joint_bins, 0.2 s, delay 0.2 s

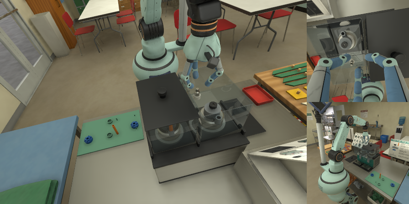R joints -5 19 80 -1 73 135, 515 44 1112, 0 -1 -100, -63 -78 1, 42, tips 0 -29 147, 25 15 146, -24 14 146. Torso joints 269. Base. Camera 868 -132 1418, -71 5 -70, 21 97 -15

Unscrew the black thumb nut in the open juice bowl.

124 137 135 127 111 166 75 128 128 128 128 128 128 128 128 128 128 128 128 128
